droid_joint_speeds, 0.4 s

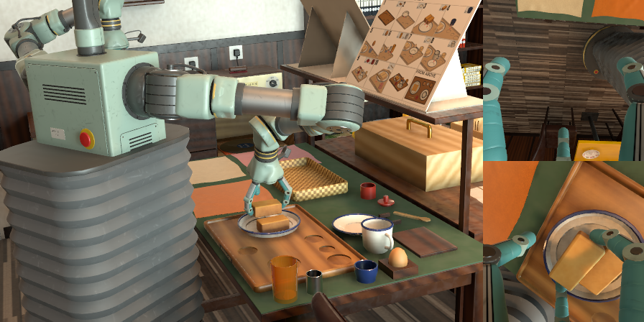R joints 80 64 -110 137 -144 67 7, 356 -219 69, 21 26 -94, -50 -80 -33, 82, tips 0 -49 147, 44 21 147, -45 21 147. L joints 112 64 -84 114 -125 141 -92, 393 344 360, 0 0 -100, 0 -100 0, 142, tips 0 82 147, 71 -41 147, -71 -41 147. Torso joints 380. Base. Camera -961 -1205 702, 75 60 -30, 61 -79 -6

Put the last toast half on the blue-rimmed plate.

[-0.11, -0.03, -0.01, -0.07, -0.09, -0.06, 0.04, 0.53, 0.000, 0.000, 0.000, 0.000, 0.000, 0.000, 0.000, 0.000, 0.000, 0.00, 0.00, 0.00, 0.00, 0.00, 0.00, 0.00, 0.00, 0.000, 0.000, 0.000, 0.000, 0.000, 0.000, 0.000, 0.000, 0.000, 0.000, 0.000, 0.000, 0.000]
